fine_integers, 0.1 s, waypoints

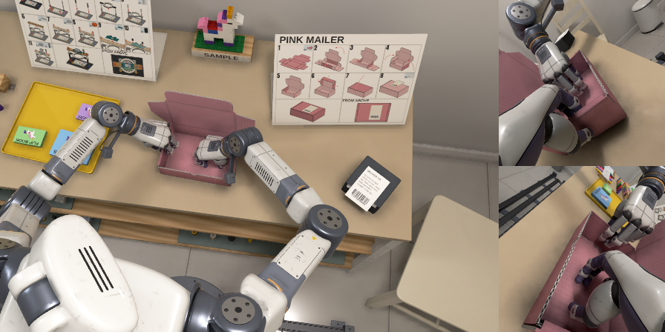R 512 -32 17, 2 -1 -100, 0 100 -1, 32, tips 15 21 124, 23 66 124, 6 70 125, -10 41 62, -21 39 56. L 517 109 37, 6 -19 -98, -2 98 -19, 4, tips 17 -33 124, 22 -52 122, 4 -52 122, -11 -45 57, -22 -42 51. Base. Camera 48 -254 1330, 34 8 -94, 23 -97 0
51157,-3188,1668,49,31265,-119,3235,1521,2074,12382,2281,6639,12425,599,6978,12453,-973,4065,6194,-2121,3935,5606,51706,10883,3698,-333,30729,-2929,391,1679,-3292,12425,2225,-5182,12249,422,-5185,12202,-1079,-4494,5732,-2192,-4157,5098,0,0,0

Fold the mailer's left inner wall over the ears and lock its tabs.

51001,-3311,-634,-51,31435,2,3130,1518,2485,12395,2373,7036,12533,597,7067,12470,-983,4065,6203,-2150,3916,5712,51828,11097,1123,-606,31172,-3212,0,1879,-6396,11125,2109,-4580,12048,499,-4682,11906,-1060,-4249,5613,-2113,-4065,5195,0,1,-4
